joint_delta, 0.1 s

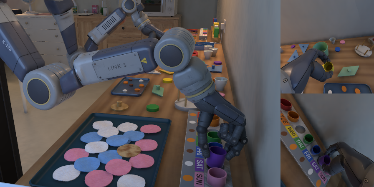R joints 9 49 -1 57 10 -75 -31, 667 -264 59, -4 -15 -99, 94 34 -9, 30, tips 14 24 124, 24 69 125, 6 69 125, -10 43 56, -22 41 51. L joints 59 22 -28 110 35 -93 13, 459 326 117, 10 -40 -91, -94 -34 5, 29, tips 16 -24 124, 23 -68 126, 6 -68 125, -10 -43 56, -22 -42 51. Torso joints 546. Base. Camera 621 -814 384, -19 92 -35, 98 21 -1

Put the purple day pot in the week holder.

R497504495486491502504484t500508498i499495499m500496499r500500500l501499501 L500500500501500500500485t501488497i499507498m500505498r500500500l500500500 B500500500
